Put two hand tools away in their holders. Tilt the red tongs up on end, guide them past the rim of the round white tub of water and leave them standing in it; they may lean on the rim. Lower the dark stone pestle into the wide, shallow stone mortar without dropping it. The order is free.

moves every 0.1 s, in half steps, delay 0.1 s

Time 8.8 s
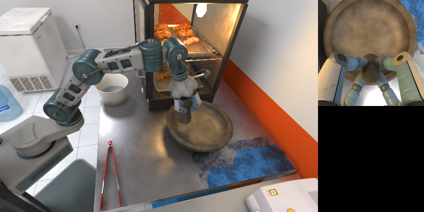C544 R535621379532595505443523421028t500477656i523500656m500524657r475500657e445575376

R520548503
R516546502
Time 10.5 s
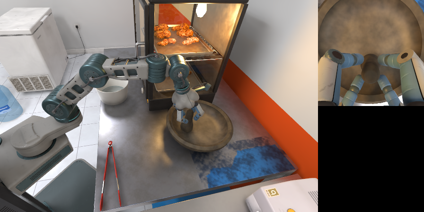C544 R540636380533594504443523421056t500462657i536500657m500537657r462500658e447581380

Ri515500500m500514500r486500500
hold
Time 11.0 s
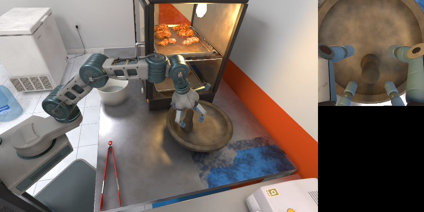C544 R540636380532594504443523421093t500444657i556500657m500556658r443500658e447581380

R492474498
R482450497500498500500
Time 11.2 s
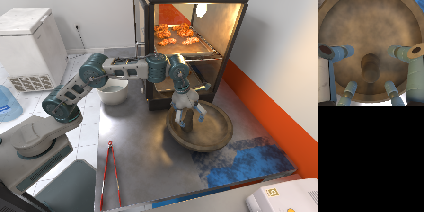C544 R539635380532595504443523421094t500444657i556500657m500556658r443500658e447581380

R465430490498492501500
R450430484496484501500
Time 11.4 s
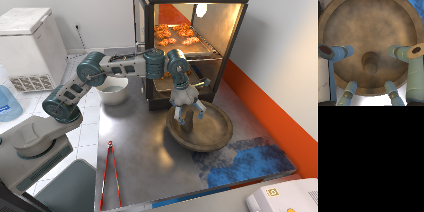C544 R537628379532594504444523420094t500444657i556500657m500556658r443500658e446579380

R438460475494476500500
R432494469491468502500
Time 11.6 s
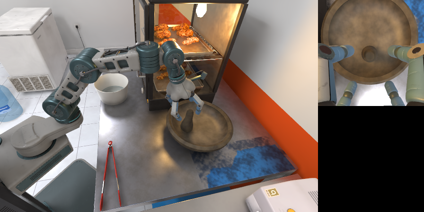C544 R533623378532595504448522418094t500444657i556500657m500556658r443500658e442575378

R432514469491464502500
R432520469491464502500
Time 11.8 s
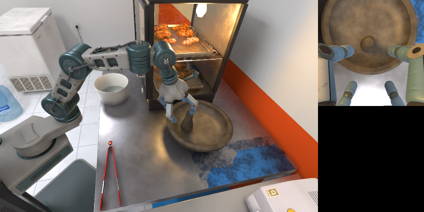C544 R524622374532595505461518410094t500443657i556500657m500556658r443500658e435572378

R432520467489464501500
R434520469489464501500
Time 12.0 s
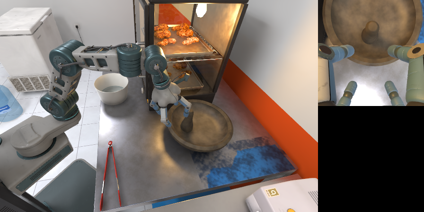C544 R519624372531595506470516406094t500444657i556500657m500556658r443500658e429569379

R434520469489464501500e452492508
R434520467489464503500
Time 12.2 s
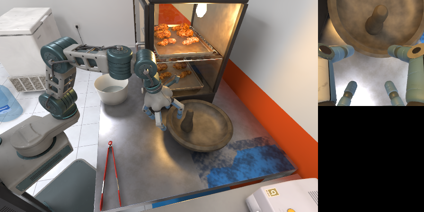C544 R510626368530595507486511402094t500443657i556500657m500556658r443500658e422567380

R432518469489466501500
R434520467489466501500
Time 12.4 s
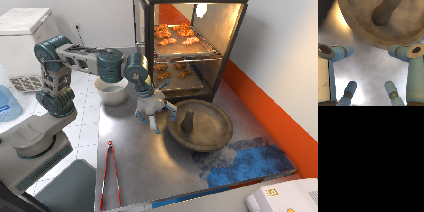C544 R502629364529595507500507400094t500443657i556500657m500556658r443500658e417566381

R434520467489464501500
R434520469489464503500
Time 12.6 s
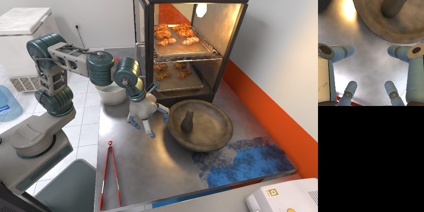C544 R497630362529596507509504401094t500443657i556500657m500556658r443500658e412565381

R434520469489464503500
R434518469489464501500
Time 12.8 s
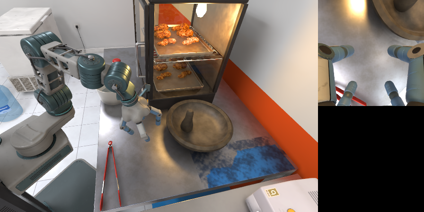C544 R488633358527596507526500403094t500443657i556500657m500556658r443500658e407564382

R434518467489466501500
R434520469489466501500
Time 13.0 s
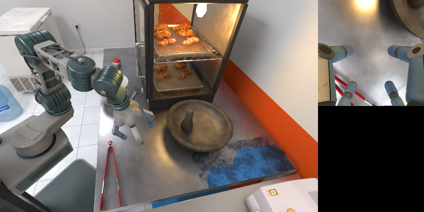C544 R481635354526596507539496408094t500443657i556500657m500556658r443500658e403563383

R434520469489464501500
R432520467489464501500
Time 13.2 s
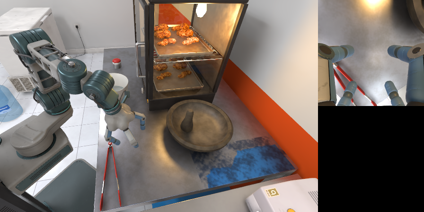C544 R474637351526596506550492414094t500443657i556500657m500556658r443500658e399562383

R434520467489464503500
R436518470489466503500
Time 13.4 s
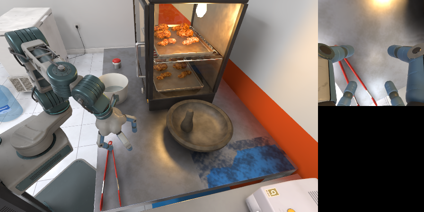C544 R466639348525597506562489422094t500443657i556500657m500556658r443500658e395561384

R439518473491468502500
R445516474491472502500e485494510
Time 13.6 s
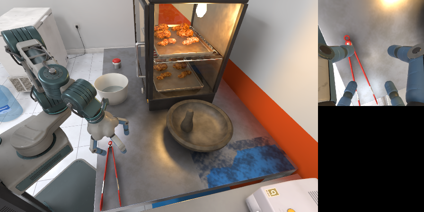C544 R460641345524597505571487431094t500443657i556500657m500556658r443500658e392561385

R456514478491476502500e494494513
R467510483493480502500e499496510
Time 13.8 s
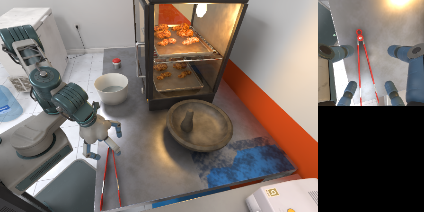C544 R454643342523597505578485439094t500443657i556500657m500556658r443500658e390560386

R482504491
hold
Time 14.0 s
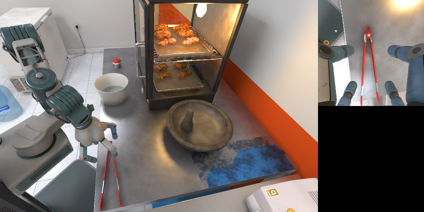C544 R451644341522597504582484445094t500443657i556500657m500556658r443500658e390560387

R500500500
hold
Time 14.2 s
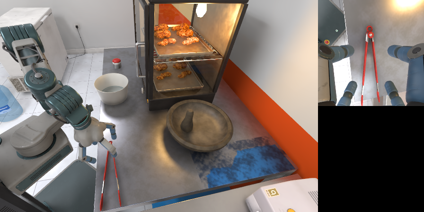C544 R451644340522597504582484445094t500443657i556500657m500556658r443500658e390560387

R502504501t500505500i495500500m500495500r505500500
R508522502
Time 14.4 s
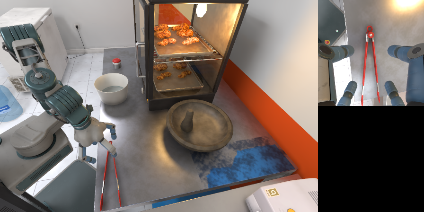C544 R450644340522597504582484444093t500444657i556500657m500556658r443500658e390560387

R512542503t500505500i495500500m500495500r505500500
R513560504t500505500i495500500m500495500r505500500
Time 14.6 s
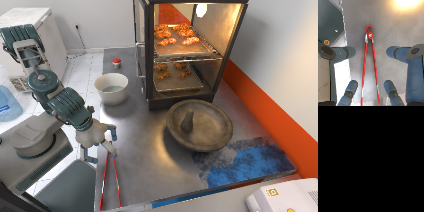C544 R451647341522598504582484444086t500448657i553500657m500553658r447500658e390560387

R512566503t500505500i495500500m500495500r505500500
R508556502t500505500i495500500m500495500r505500500
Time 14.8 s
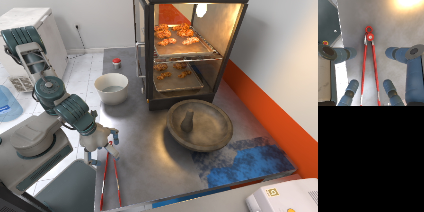C544 R453652341522598504582484444082t500450657i551500657m500551658r449500658e392561385

R502538501t500505500i495500500m500495500r506500500
R500520500t500505500i495500500m500494500r506500500
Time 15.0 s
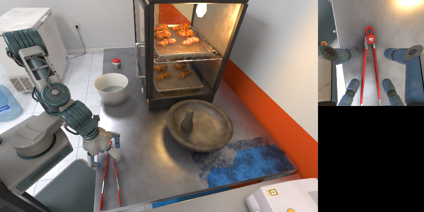C544 R454660341522598505582484444074t500454657i547500657m500547658r452500658e394561382

R500506500t500505500i495500500m500494500r506500500
Rt500505500i495500500m500494500r505500500
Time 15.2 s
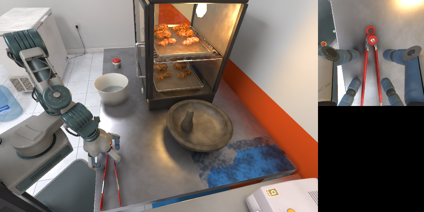C544 R453661341522598504582484444069t500456657i545500657m500545658r455500658e395562382

Rt500504500i495500500m500494500r505500500
R500502500t500504500i495500500m500494500r505500500
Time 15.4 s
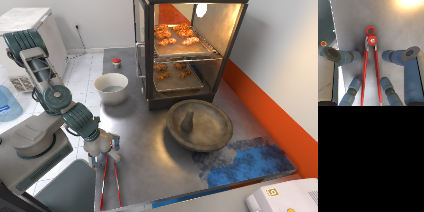C544 R454661341522598504582484444061t500460657i541500657m500540658r459500658e395562382

Rt500504500i495500500m500499500r505500500
Rt500504500i495500500r501500500
